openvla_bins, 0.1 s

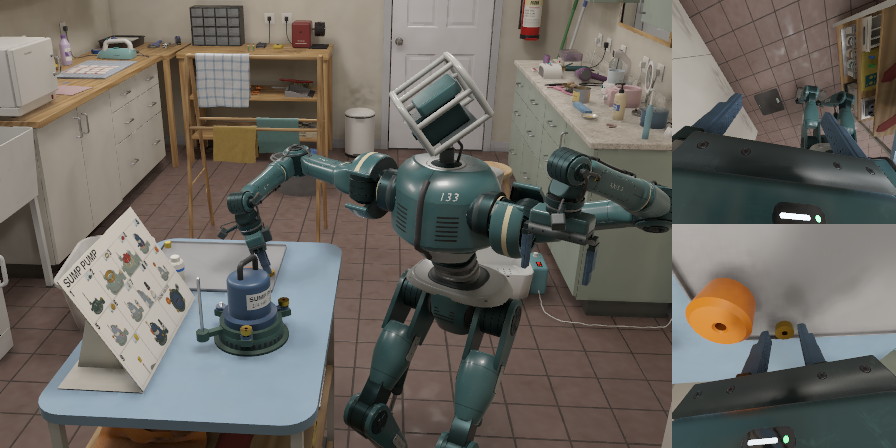R -198 120 2007, 30 86 42, -16 -39 91, 38. L 424 88 1354, 0 92 39, -80 -23 55, 110. Base. Camera 924, 0 -92 -39

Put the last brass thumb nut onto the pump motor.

127 131 129 128 128 128 87 128 128 128 128 128 128 255 128 128 128
